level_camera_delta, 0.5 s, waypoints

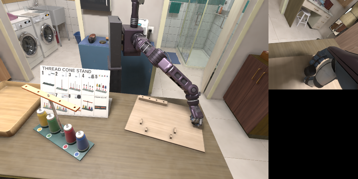R 413 641 549, 0 100 0, 43 1 -90, 32, tips 13 17 105, 20 62 105, 5 62 105, -8 34 55, -18 33 50. Base. Camera 1516, 5 61 79, 100 -7 0

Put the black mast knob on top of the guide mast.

R500500500500500500475t500507500i500493500m500493500r500500499l500500500 B500500500
